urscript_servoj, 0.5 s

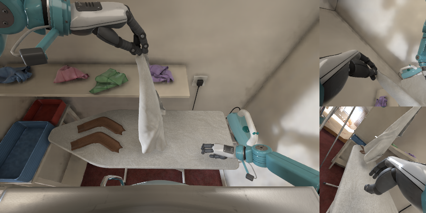R joints 7 47 -50 70 142 -41 -122, 303 -237 982, 14 36 -92, 34 85 39, 31, tips 15 24 125, 21 70 126, 4 70 125. L joints 61 45 -39 127 83 -60 7, 381 53 1494, 19 -44 -88, -34 81 -48, 0, tips 15 -52 123, 21 -63 126, 5 -39 120. Torso joints 642. Base. Head 0 54. Camera 84 0 1689, 58 0 -81, 0 -100 0
servoj([0.1245, 0.8191, -0.8782, 1.2219, 2.4749, -0.7079, -2.1366]) # right
rq_move(173) # right
set_thumb([0.015, 0.024, 0.125]) # right
set_index([0.021, 0.070, 0.126]) # right
set_middle([0.004, 0.070, 0.125]) # right
servoj([1.0728, 0.7777, -0.6865, 2.2222, 1.4516, -1.0423, 0.1146]) # left
rq_move(255) # left
set_thumb([0.015, -0.052, 0.123]) # left
set_index([0.021, -0.063, 0.126]) # left
set_middle([0.005, -0.039, 0.120]) # left
set_torso([0.642])
set_base([0.000, 0.000, 0.0000])
set_head([-0.0010, 0.9497])

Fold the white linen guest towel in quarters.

servoj([0.1276, 0.7987, -0.8767, 1.1881, 2.4736, -0.7194, -2.1515]) # right
set_thumb([0.015, 0.023, 0.125]) # right
servoj([1.0686, 0.7723, -0.6792, 2.2213, 1.4499, -1.0491, 0.1143]) # left
set_thumb([0.019, -0.077, 0.110]) # left
set_index([0.020, -0.040, 0.117]) # left
set_middle([0.005, -0.037, 0.119]) # left
set_torso([0.649])
